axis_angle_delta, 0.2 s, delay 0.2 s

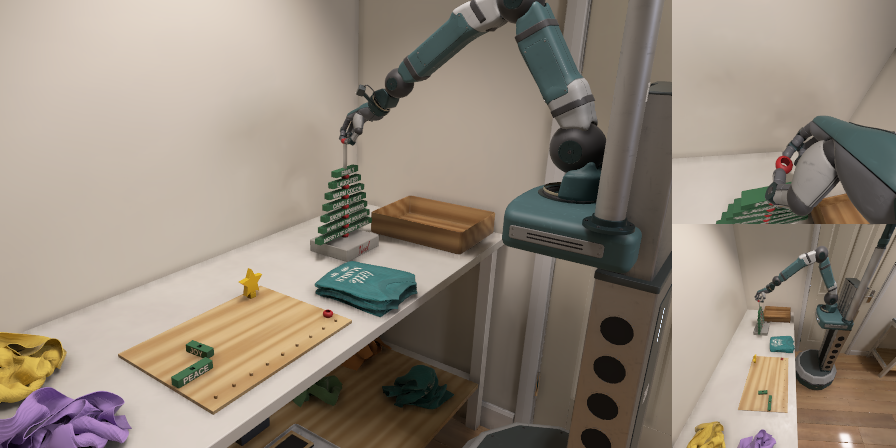R 675 35 1066, 25 40 -88, 85 -53 0, 9, tips 18 29 106, 18 63 108, 6 44 68. Base. Camera -277 1249 1371, 59 -73 -33, -78 -63 0

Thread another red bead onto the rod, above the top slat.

position: 0.0 0.0 -2.5; rotation: -0.62 -0.30 -0.72 0.1; gripper: 0.7; thumb: -0.1 0.2 -0.1; index: 0.0 -0.3 -0.1; middle: 0.0 0.0 0.0
base: 0.0 0.0 0.0
